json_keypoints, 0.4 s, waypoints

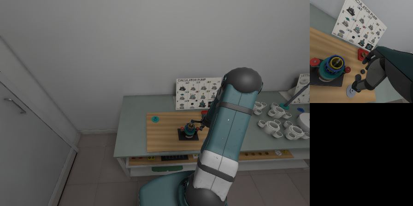R 468 -262 953, 1 1 -100, 82 -58 0, 24, tips 16 20 107, 16 75 108, 6 43 74. Camera 18 158 1739, 67 -12 -73, -18 -98 0
{"arm": {"points": [467.0, -263.1, 1073.0, 449.6, -249.7, 953.0, 485.6, -275.1, 953.0], "thumb": [16.4, 20.0, 107.1], "index": [16.2, 74.8, 107.9], "middle": [6.0, 43.3, 74.1]}}

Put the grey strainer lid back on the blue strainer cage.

{"arm": {"points": [438.0, -308.8, 1053.0, 424.0, -294.9, 933.0, 453.4, -321.3, 933.0], "thumb": [16.7, 22.8, 105.9], "index": [17.5, 68.9, 107.8], "middle": [6.0, 44.3, 74.1]}}
